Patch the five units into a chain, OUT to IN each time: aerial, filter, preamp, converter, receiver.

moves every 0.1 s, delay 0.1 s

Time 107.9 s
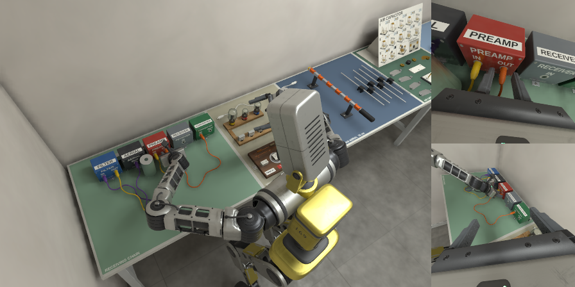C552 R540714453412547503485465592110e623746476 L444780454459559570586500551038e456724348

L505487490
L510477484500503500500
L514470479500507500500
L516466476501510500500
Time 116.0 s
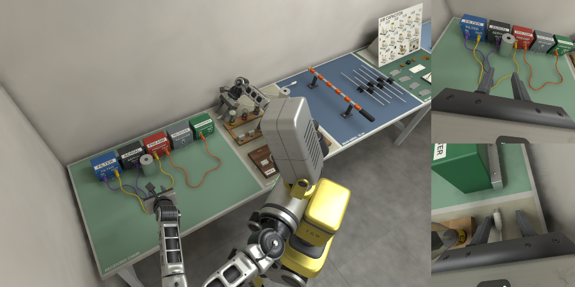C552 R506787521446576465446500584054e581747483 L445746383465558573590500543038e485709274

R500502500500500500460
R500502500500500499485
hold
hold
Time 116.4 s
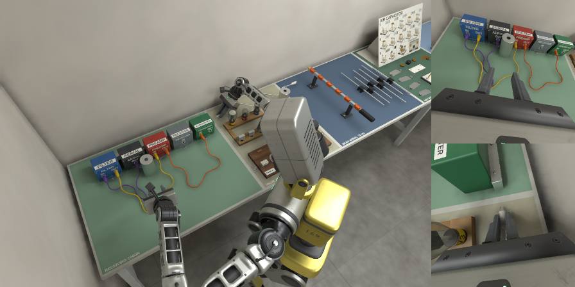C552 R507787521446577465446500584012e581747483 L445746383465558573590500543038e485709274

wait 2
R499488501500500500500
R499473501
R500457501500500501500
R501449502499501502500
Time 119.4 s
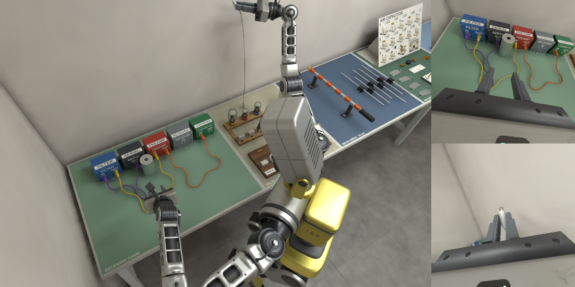C552 R521637536401488512512500599013e583702488 L445746383465558573590500543038e485709274

R493444490503506517500
R490446487503505517500
R486449481504504515500
R483454475503502512500
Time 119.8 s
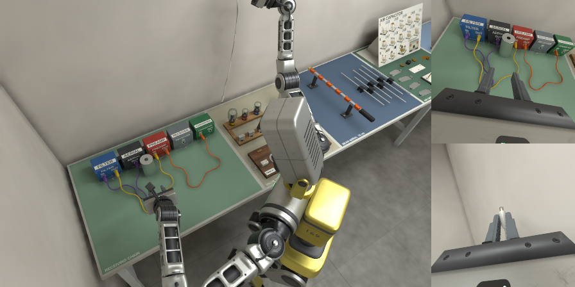C552 R518613532409464519521500598013e576694484 L445747383465558573590500543038e485709274

R480463468502501508500
R478473462
R476482457499499498500
R474489454498498494500e485490487
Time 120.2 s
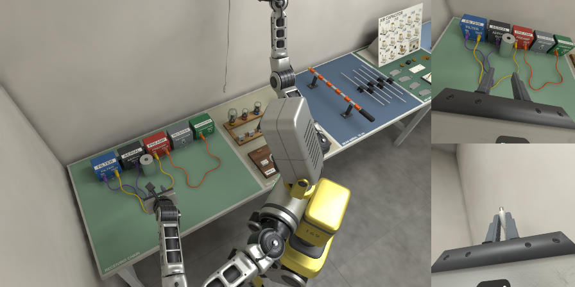C552 R510596519414452520523500597013e569688479 L445747383465558573590500543038e485709274

R474496452498498491500
R474501452498498489500
R475504452498497488500
R475507451498497487500
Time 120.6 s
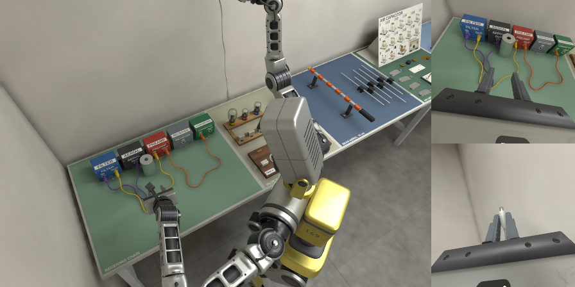C552 R499594498409464519520500598013e564683474 L445746383465558573590500543038e485709274

R475510451497497485500
R476512452497497485500
R477513452497496484500
R477515453498496484500
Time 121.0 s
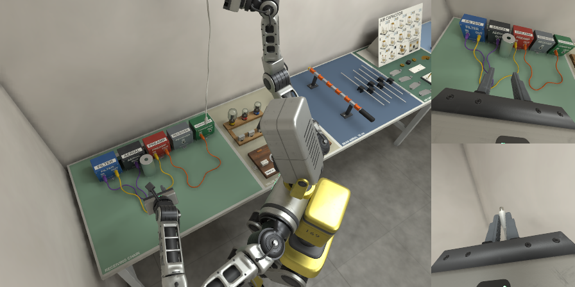C552 R488598477403484516516500599013e560677466 L445746383465558573590500543038e485709274

R481513459498497486500
R485511468498498488500
R490508478499498491500
R494505485500498495500
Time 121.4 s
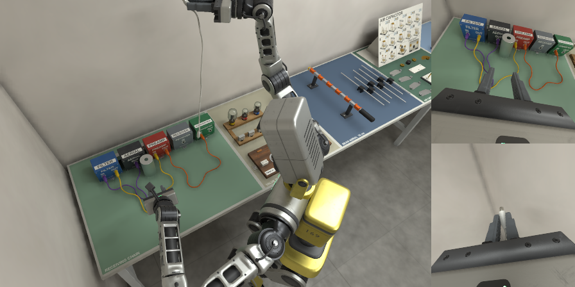C552 R480603459401506511512500599013e557669456 L445747383465558573590500543038e485709274

R497503493500499498500
hold
hold
hold
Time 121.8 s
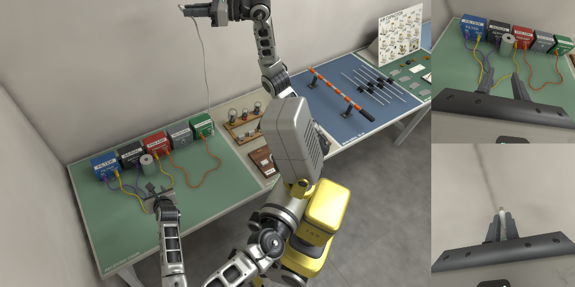C552 R478605455401510510510500599013e556667453 L445747383465558573590500543038e485709274

hold
hold
hold
hold
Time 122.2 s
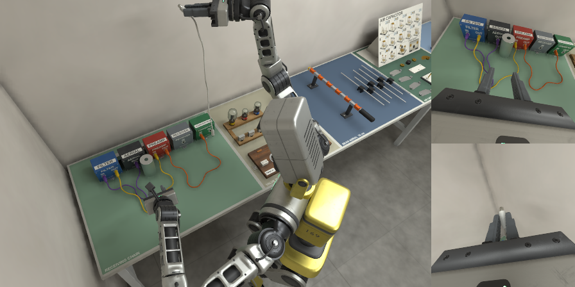C552 R478605455401510510510500600013e556668453 L445746383465558573590500543038e485709274

hold
hold
hold
hold
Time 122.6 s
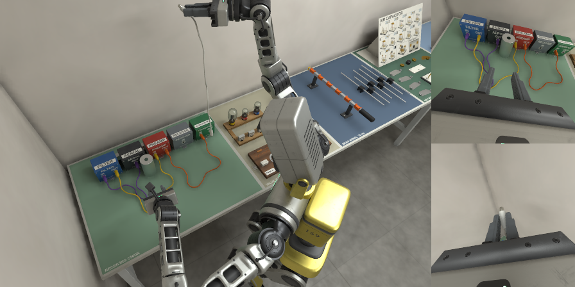C552 R478605455401510510510500600013e556668453 L445746383465558573590500543038e485709274

hold
hold
hold
hold
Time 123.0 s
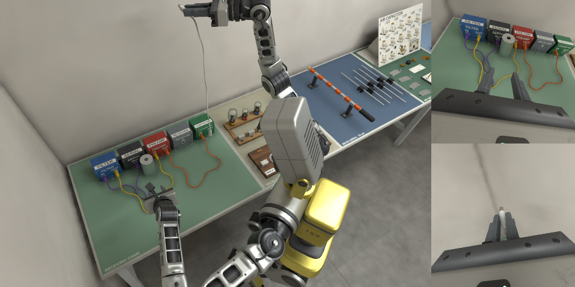C552 R478605455401510510510500600013e556668453 L445746383465558573590500543038e485709274

hold
hold
hold
hold
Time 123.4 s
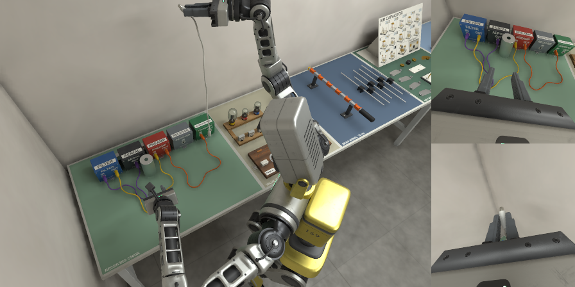C552 R478605455401510510510500600013e556668453 L445746383465558573590500543038e485709274

hold
hold
hold
hold
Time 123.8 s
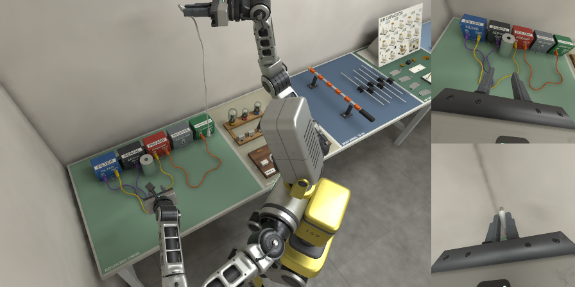C552 R478605455401510510510500600013e556668453 L445746383465558573590500543038e485709274

hold
hold
hold
hold
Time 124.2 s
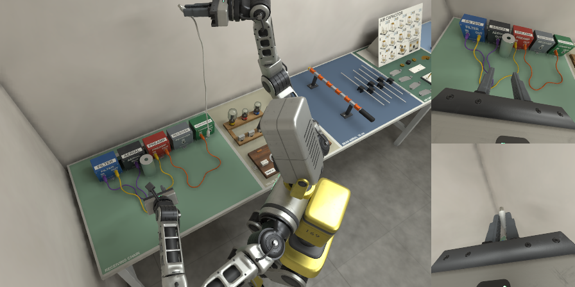C552 R478605455401510510510500600013e556668453 L445746383465558573590500543038e485709274

hold
hold
hold
hold
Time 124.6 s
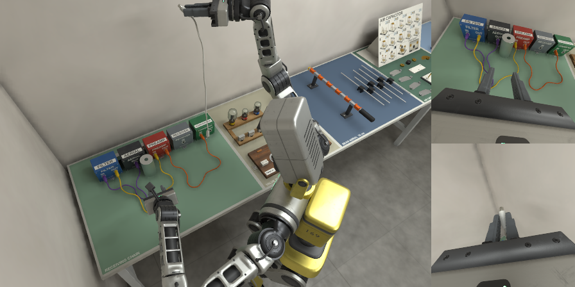C552 R478605455401510510510500600013e556668453 L445746383465558573590500543038e485709274

hold
hold
hold
hold
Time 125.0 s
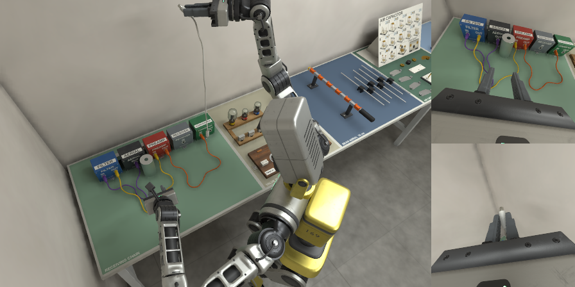C552 R478605455401510510510500600013e556668453 L445746383465558573590500543038e485709274

R496509498499500497500e495503498
R491519497499500494500e492507499
R487529496499500491500e490510502
R485537495499500489500e489513504
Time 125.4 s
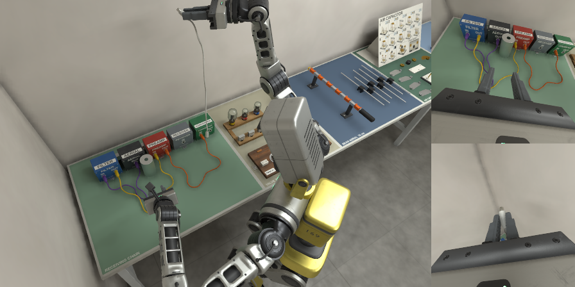C552 R477609454402514510510500600013e555669453 L445747383465558573590500543038e485709274

R484545492499501488500
R484551490498502486500
R487554490498503486500
R490554489498505487500
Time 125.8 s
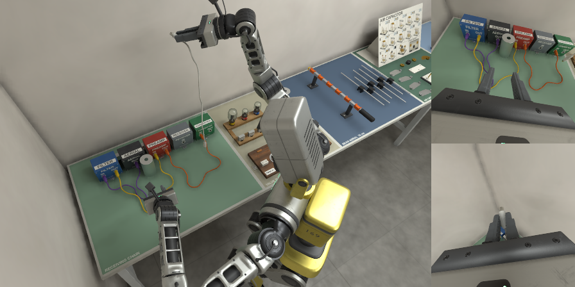C552 R470628451406532511512500599013e549676455 L445747383465558573590500543038e485709274

R494554489498508488500
R498554487498510489500
R503553486497512490500e495518507
R507551486497514492500e502510509
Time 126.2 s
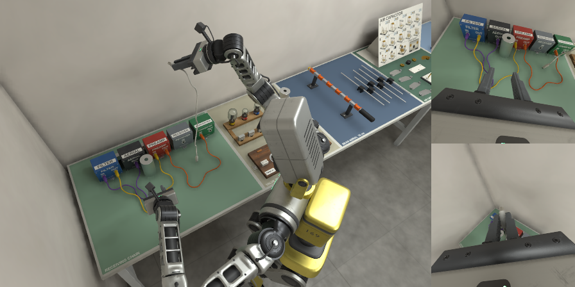C552 R467651446415548520523500597013e544686458 L445747383465558573590500543038e485709274

R512548485498516494500e508503511
R516545485498517495500e509496508
R519541486498518496500e509490504
R520539486498519498500e509486500
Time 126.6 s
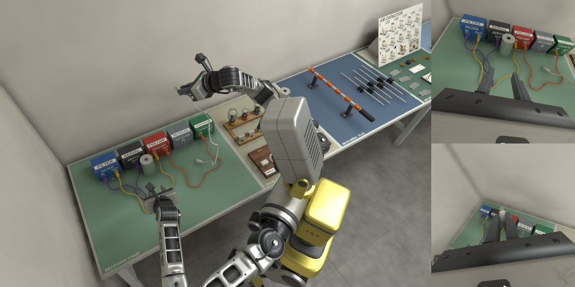C552 R472672440426556537545500589013e547688462 L445746383465558573590500543038e485709274

R520540488498519498500e507485497
R520542490498519498500e505485494
R518545493497518498500e503487493
R515548497496518498500e502489493
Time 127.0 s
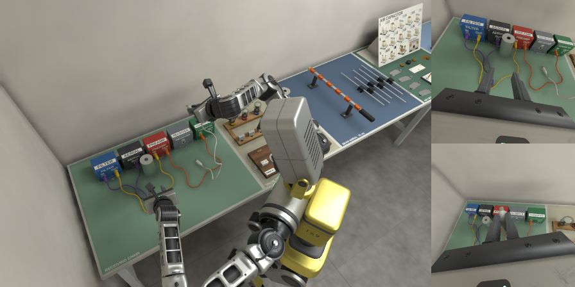C552 R481690435441559555568500573013e550682462 L445746383465558573590500543038e485709274

R509550505496516497500e502492495
R503551512496512497500e504494499
R496549521495507497500e506498505
R493545528495504497500e506508513
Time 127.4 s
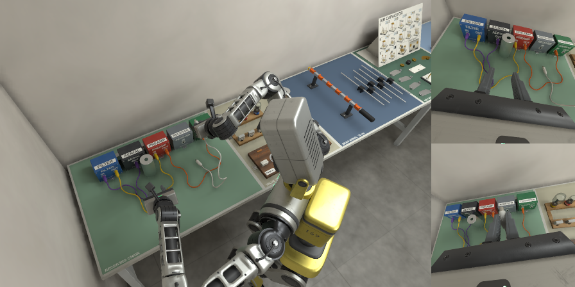C552 R485712437457564564583500556013e551679460 L445747383465558573590500543038e485709274

R495544531495502497500e506518520
R500544530496501498500
R507544528496500498500
R513545526497500498500
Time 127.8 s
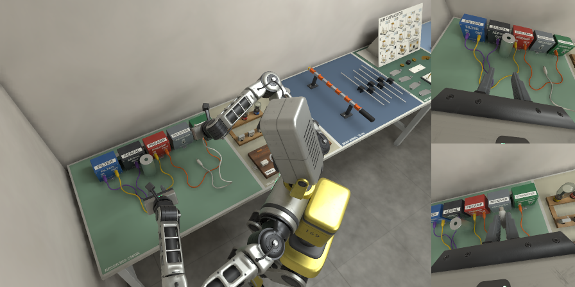C552 R483731449463570561585500552013e554685467 L445747383465558573590500543038e485709274

R518544525497501498500
R521543523
R523543523498501499500
R523543523498501498500
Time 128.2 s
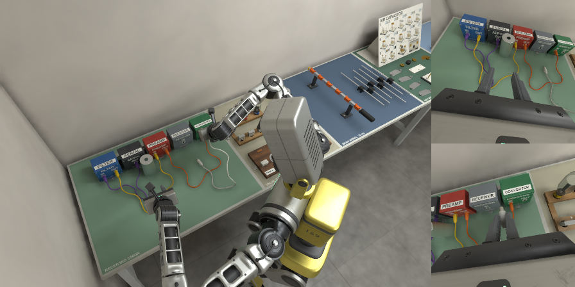C552 R490751460465573558586500552013e560695477 L445746383465558573590500543038e485709274

R522543524497500498500
R519542525498500499500
R514536525
R507529524499501499500
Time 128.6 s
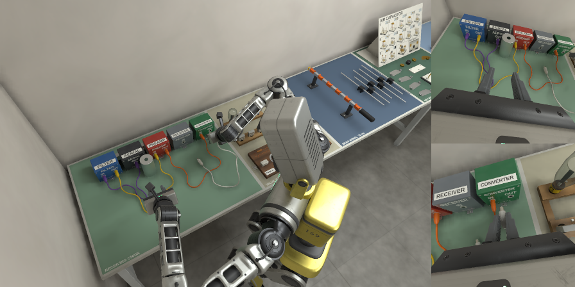C552 R499769471467576556586500551013e570705485 L445746383465558573590500543038e485709274

R501521520
R497513516499500500500
R497506508
R499501503
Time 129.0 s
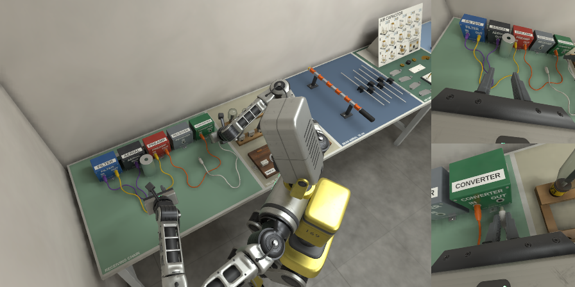C552 R500779480468577555586500550013e574710487 L445747383465558573590500543038e485709274

hold
hold
hold
R498499502
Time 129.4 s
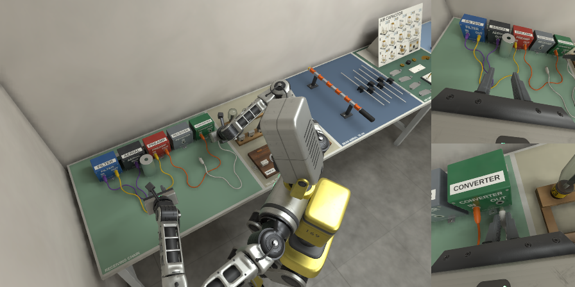C552 R500780481468577555586500550013e574711487 L445746383465558573590500543038e485709274

R496499504501500500500
R496500505
R496500506
R497500506
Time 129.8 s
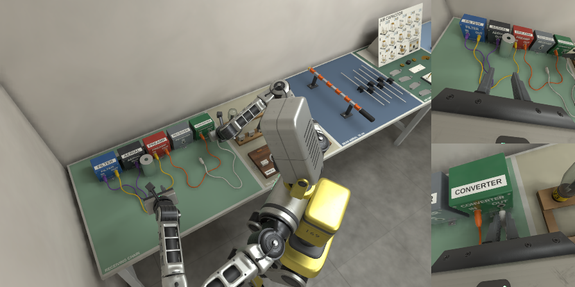C552 R499779482468576556586500550013e573711487 L445747383465558573590500543038e485709274

R497500506
R496500506
R495500507
R494501509
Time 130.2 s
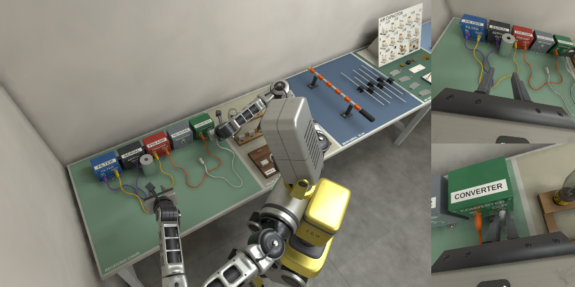C552 R498779484468577555586499550013e574711487 L445746383465558573590500543038e485709274

R494501510
hold
hold
R497501505
R498501503
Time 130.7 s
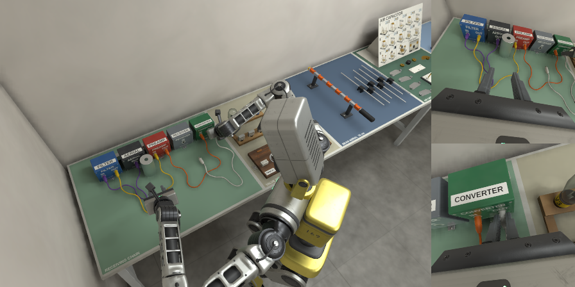C552 R497779485468577555586499551013e574711487 L445746383465558574590500543038e485709274

R499501501
R500501499
hold
hold
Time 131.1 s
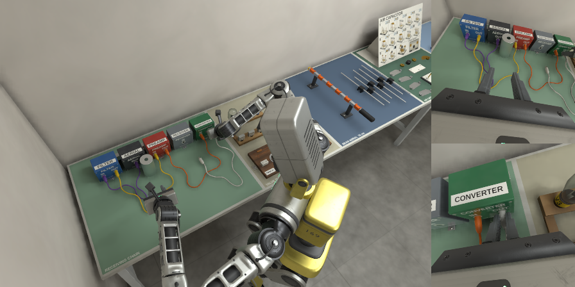C552 R497779485468576556586500550013e574711487 L445747383465558573590500543038e485709274

R500501499499500500522
hold
R500500500500500500500
hold
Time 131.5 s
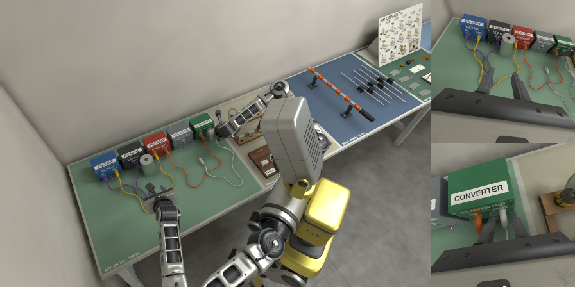C552 R497780485468577555586500550035e574711487 L445746383465558573590500543038e485709274

R501498498
R503490492e498492498
R504480483501500501500
R502477469503500502500
R498479458505500503500
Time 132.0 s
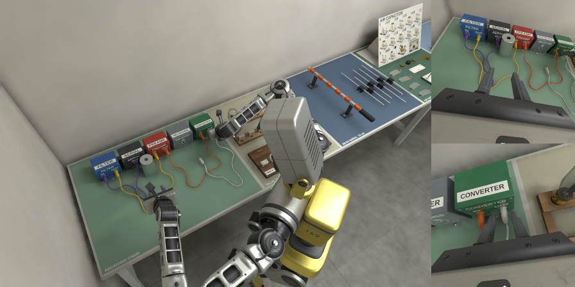C552 R498775481467576556586500550035e573708487 L445747383465558573590500543038e485709274

R493486452506500503500
R490493451507500504500e455496475
R487500451507500504500
R485504452507500504500
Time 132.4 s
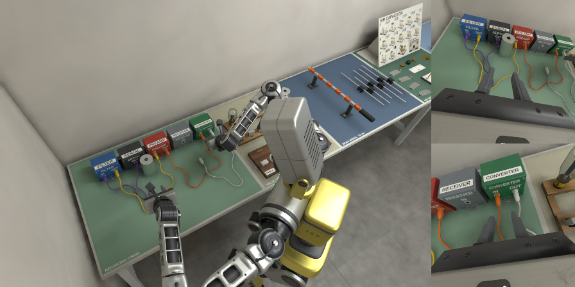C552 R496769461463569562586500551035e559706479 L445746383465558573590500543038e485709274

R485508458507500504500
R487511467506500504500
R490513481504500503500
R492513492503500501500
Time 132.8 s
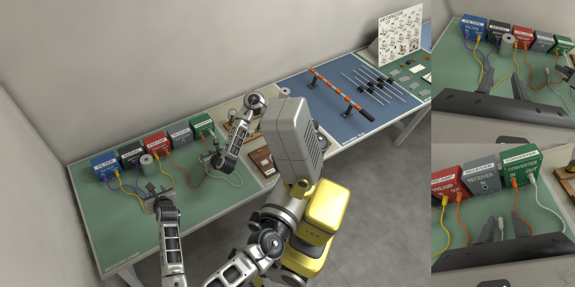C552 R490772443460560569586500550035e542711465 L445746383465558573590500543038e485709274

R496509498
hold
hold
hold
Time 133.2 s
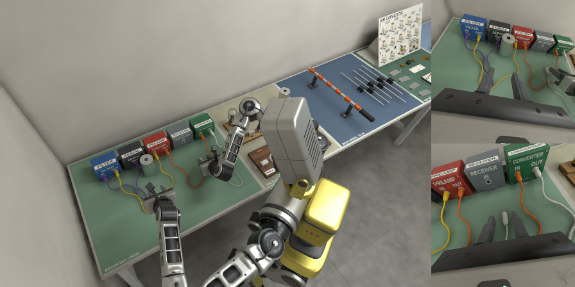C552 R488776441459558571586500550035e538714462 L445746383465558573590500543038e485709274

hold
R497505505500500501500
R495510510500501501500
R494515511
R495517509500501500500
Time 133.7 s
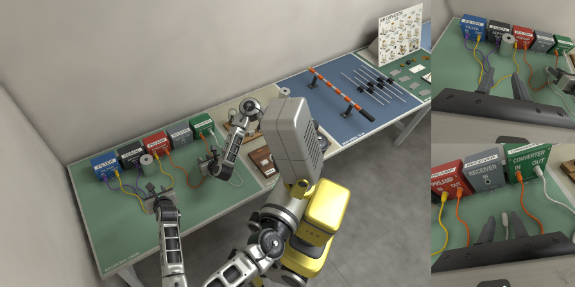C552 R487778443459557571587500550035e539715462 L445746383465558573590500543038e485710274

R497517506
R498514503
R499510501
R500506500
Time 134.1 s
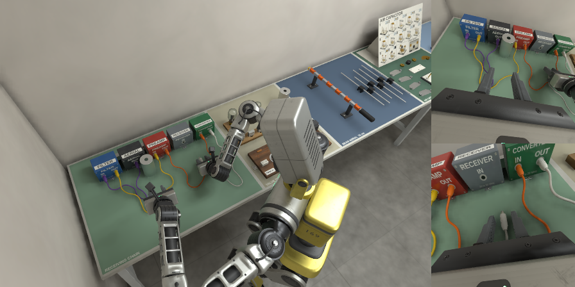C552 R486785446460557571587500549035e539719462 L445746383465558573590500543038e485710274

R500503500
hold
hold
R500501500500500500465
Re499496499
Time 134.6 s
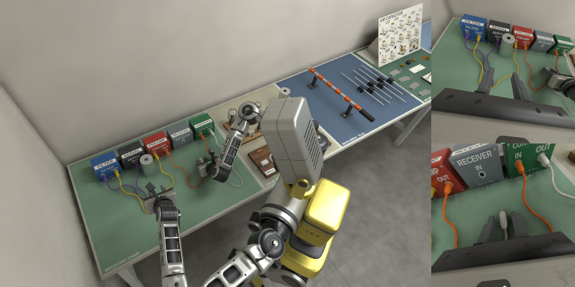C552 R485786446460557571587500549035e539720462 L445746383465558573590500543038e485709274

hold
hold
hold
hold
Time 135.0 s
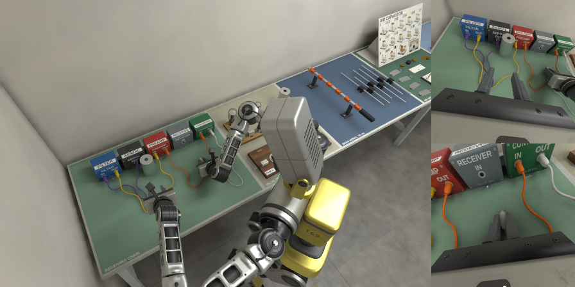C552 R486786446460557571587500549013e538719462 L445746383465558573590500543038e485709274

R499495500
R498485501
R492475505
R484472509
R475479515500499500500
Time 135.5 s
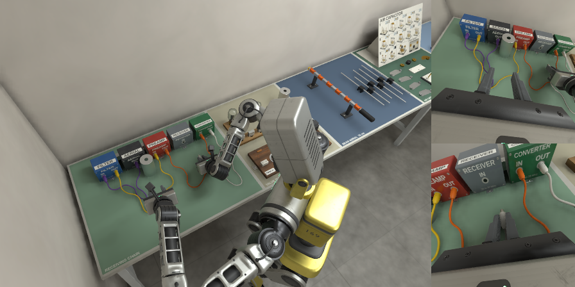C552 R484781447460557571587500549013e539716463 L445746383465558573590500543038e485709274

R470493521
R470503524
R476508522
R483508519
